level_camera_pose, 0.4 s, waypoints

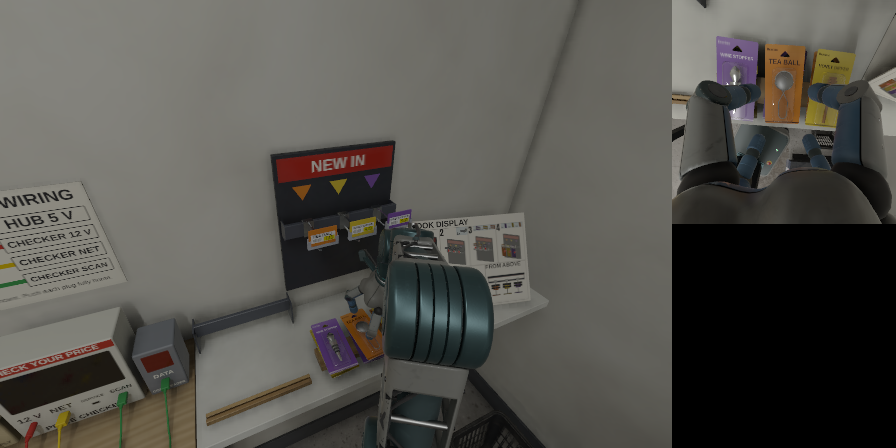R 100 582 539, -9 97 23, 95 15 -25, 88, tips 0 -53 158, 54 0 158, 0 54 158, -54 0 158. Base. Camera 728, 0 50 87, 100 0 0
R525645385491597523595515475088t500500500i500500500m500500500r500500500 B500500500

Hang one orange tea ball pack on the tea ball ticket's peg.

R524653386491598519592515465073t500504499i494500499m500494499r507500499
